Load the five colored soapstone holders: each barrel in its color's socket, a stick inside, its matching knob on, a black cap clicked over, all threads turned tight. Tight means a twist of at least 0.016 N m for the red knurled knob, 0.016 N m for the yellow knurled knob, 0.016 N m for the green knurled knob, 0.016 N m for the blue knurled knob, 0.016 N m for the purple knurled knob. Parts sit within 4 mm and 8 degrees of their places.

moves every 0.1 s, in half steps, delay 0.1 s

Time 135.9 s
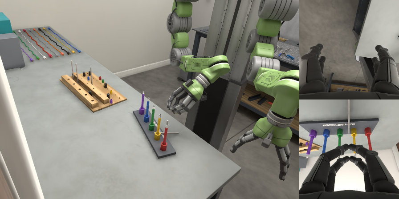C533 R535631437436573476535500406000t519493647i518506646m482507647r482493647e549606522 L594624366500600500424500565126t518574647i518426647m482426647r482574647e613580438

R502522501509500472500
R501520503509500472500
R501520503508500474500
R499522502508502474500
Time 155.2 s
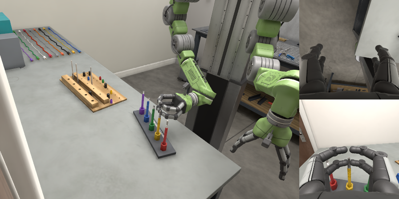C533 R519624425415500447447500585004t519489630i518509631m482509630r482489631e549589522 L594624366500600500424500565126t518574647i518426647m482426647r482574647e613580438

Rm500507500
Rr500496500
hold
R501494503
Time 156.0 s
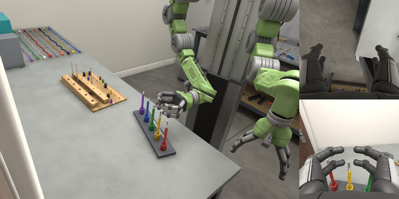C533 R519621425415500447447500585020t519482630i518518631m482518630r482482631e549587523 L594624366500600500424500565126t518574647i518426647m482426647r482574647e613580438

R501446503502504497500
R502460501503510495500
R502480501505518489500
R506492499508524481500
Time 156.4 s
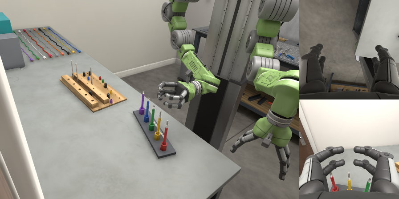C533 R519610425413503450450500587020t519482630i518518631m482518630r482482631e548583525 L594624366500600500424500565126t518574647i518426647m482426647r482574647e613580438

R506498499511530476500
R507500497512534472500
R507502497509536470500
R505500496507536468500
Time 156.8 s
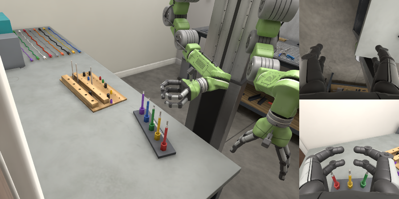C533 R520610425407521471470500595020t519482630i518518631m482518630r482482631e552580514 L594624366500600500424500565126t518574647i518426647m482426647r482574647e613580438

R504500498505536467500
R502500497503536468500
R502500497501536467500
R501498496498536467500
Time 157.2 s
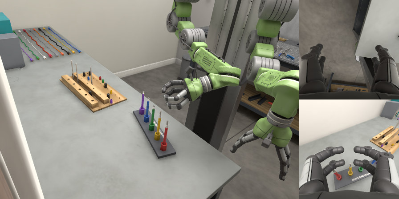C533 R521611424410544497497500600020t519482630i518518631m482518630r482482631e556574500 L594624366500600500424500565126t518574647i518426647m482426647r482574647e613580438

R501498496495536468500
R499500494493534468500
R498500496490534469500
R497500498490536469500
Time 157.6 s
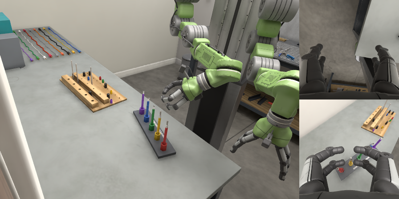C533 R522612423426564518524500597020t519482630i518518631m482518630r482482631e554567488 L594624366500600500424500565126t518574647i518426647m482426647r482574647e613580438

R497498498489536470500
R495500497486534471500
R495500497483534471500
R494498498482536473500
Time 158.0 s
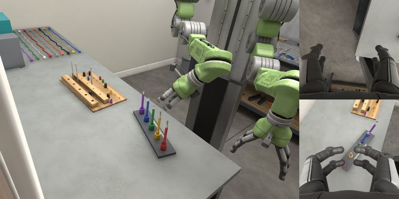C533 R522613422446579529546500589020t519482630i518518631m482518630r482482631e549563481 L594624366500600500424500565126t518574647i518426647m482426647r482574647e613580438

R494498498481536475500e470492499
R493500500478534475500
R494500501478534480500e474504514
R493502503479532481500e479502517
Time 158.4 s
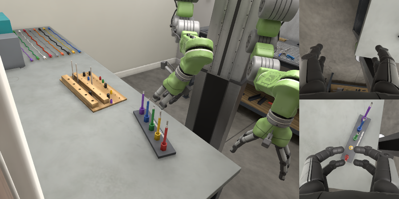C533 R521613421473593527570500571020t519482630i518518631m482518630r482482631e543562481 L594624366500600500424500565126t518574647i518426647m482426647r482574647e613580439

R493500503481526485500
R495500504485518490500e487510515
R498498503490512493500
R499498502495508497500e497498505 Le499502497
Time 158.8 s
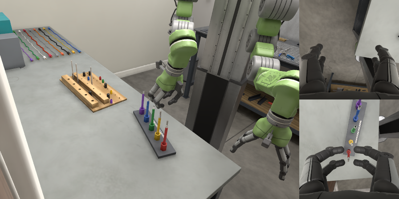C533 R521614421488598518582500557020t519482630i518518631m482518630r482482631e539564485 L594624366500600500424500565126t518574647i518426647m482426647r482574647e613580439

hold
hold
hold
Rt500496504i500504504m500505504r500496504
